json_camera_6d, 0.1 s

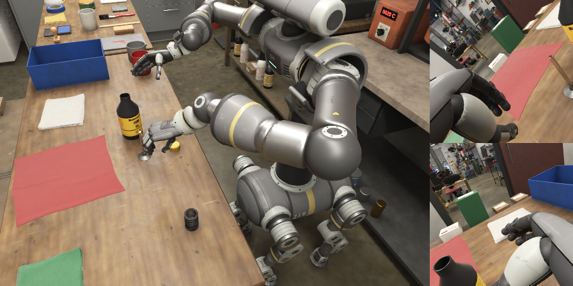R -237 -236 1053, -38 89 -26, -90 -29 32, 81, tips 12 -11 103, 18 89 104, 3 90 105, -11 90 102, -24 88 86. L -154 14 841, -26 72 65, 97 22 15, 18, tips 13 -24 104, 18 -54 105, 3 -56 105, -11 -57 102, -23 -58 92. Camera 696, 1 -75 -66
{"right": {"position": [-0.237, -0.236, 1.053], "rotation": [-0.211, -0.358, -0.910, -0.900, -0.291, 0.324], "gripper": 0.081, "thumb": [0.012, -0.011, 0.103], "index": [0.018, 0.089, 0.104], "middle": [0.003, 0.090, 0.105], "ring": [-0.011, 0.090, 0.102], "little": [-0.024, 0.088, 0.086]}, "left": {"position": [-0.154, 0.014, 0.841], "rotation": [0.037, -0.662, 0.749, 0.965, 0.218, 0.145], "gripper": 0.018, "thumb": [0.013, -0.024, 0.104], "index": [0.018, -0.054, 0.105], "middle": [0.003, -0.056, 0.105], "ring": [-0.011, -0.057, 0.102], "little": [-0.023, -0.058, 0.092]}}

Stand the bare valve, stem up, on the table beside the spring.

{"right": {"position": [-0.237, -0.236, 1.053], "rotation": [-0.211, -0.358, -0.910, -0.900, -0.291, 0.323], "gripper": 0.081, "thumb": [0.012, -0.011, 0.103], "index": [0.018, 0.090, 0.104], "middle": [0.003, 0.090, 0.105], "ring": [-0.011, 0.090, 0.102], "little": [-0.023, 0.088, 0.086]}, "left": {"position": [-0.181, -0.015, 0.874], "rotation": [0.063, -0.659, 0.750, 0.948, 0.275, 0.162], "gripper": 0.020, "thumb": [0.012, -0.023, 0.105], "index": [0.018, -0.056, 0.105], "middle": [0.003, -0.055, 0.106], "ring": [-0.011, -0.057, 0.102], "little": [-0.023, -0.058, 0.092]}}
